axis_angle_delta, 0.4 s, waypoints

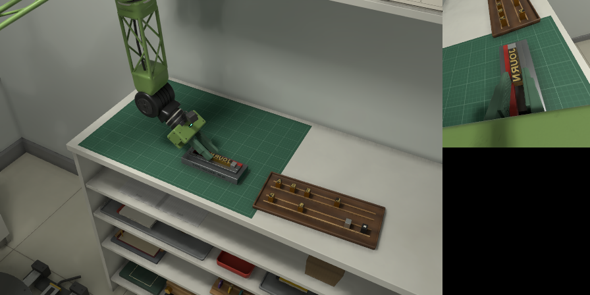R 900 -11 43, 59 -56 -58, -69 -73 0, 21. Base. Camera 664 -960 924, 20 73 -65, 97 -25 1

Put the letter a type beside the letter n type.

position: 0.1 0.0 1.1; rotation: -0.56 0.34 -0.76 0.1; gripper: 2.8
base: 0.0 0.0 0.0
